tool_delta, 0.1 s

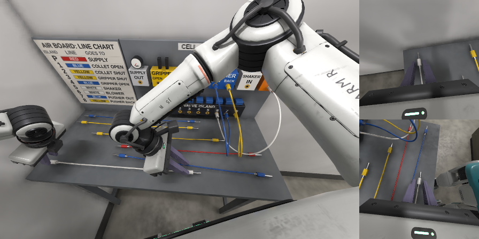R 18 432 171, 53 85 -2, -3 0 -100, 24. L -488 434 208, -53 85 5, 8 -1 100, 24. Base. Head -13 47. Camera 484, 0 73 68, 100 0 0

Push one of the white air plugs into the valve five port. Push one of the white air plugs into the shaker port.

R498500503500499500500 L500498501501500499500 B500500500
